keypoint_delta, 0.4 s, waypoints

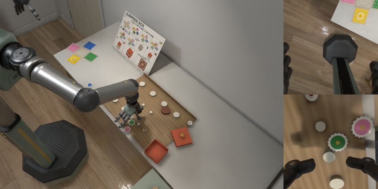R -46 1196 675, 0 100 1, -84 0 -54, 45, tips 0 -32 129, 23 101 131, 0 30 131, -23 103 129. L -702 855 1214, 0 100 0, 88 0 -47, 126, tips 0 76 145, 23 -74 147, 0 -74 147, -23 -74 147. Base. Camera 1252, 1 82 58, 100 -1 0

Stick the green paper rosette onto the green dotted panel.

R511524488497499498504500503t500500500i500502498m500500500r500501499 L500500501 B500500500
